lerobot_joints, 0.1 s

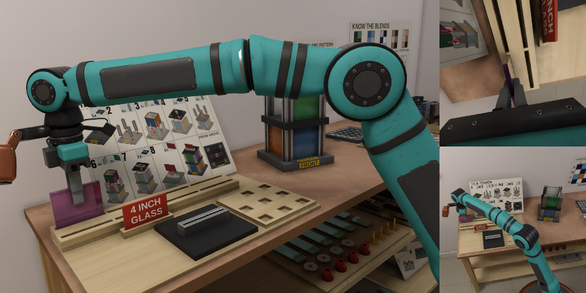R joints -54 25 69 0 86 -48, 563 680 87, 0 0 -100, -98 -19 0, 8. Base. Camera -189 708 371, 87 -42 -27, -45 -89 -5
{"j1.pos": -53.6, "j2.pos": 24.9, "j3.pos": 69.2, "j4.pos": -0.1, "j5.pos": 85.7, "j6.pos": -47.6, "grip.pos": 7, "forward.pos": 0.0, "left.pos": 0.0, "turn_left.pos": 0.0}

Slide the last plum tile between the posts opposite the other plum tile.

{"j1.pos": -53.5, "j2.pos": 24.8, "j3.pos": 68.8, "j4.pos": -0.1, "j5.pos": 86.3, "j6.pos": -47.6, "grip.pos": 0, "forward.pos": -0.1, "left.pos": 0.1, "turn_left.pos": 0.0}
